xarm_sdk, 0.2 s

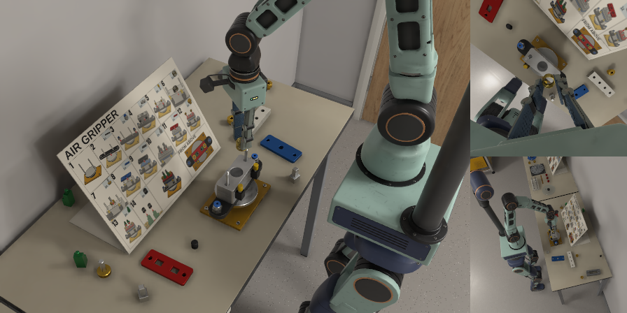R 363 66 211, 0 -1 -100, 83 -55 0, 28. Base. Camera -53 844 1054, 34 -61 -72, -87 -50 1
arm.set_servo_cartesian([362.8, 65.6, 211.3, 179.7, 0.3, 56.6])
arm.set_gripper_position(175)
base.move(0.0, 0.0, 0.0)

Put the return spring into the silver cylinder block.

arm.set_servo_cartesian([363.1, 88.2, 181.9, 180.1, -0.1, 59.7])
arm.set_gripper_position(140)
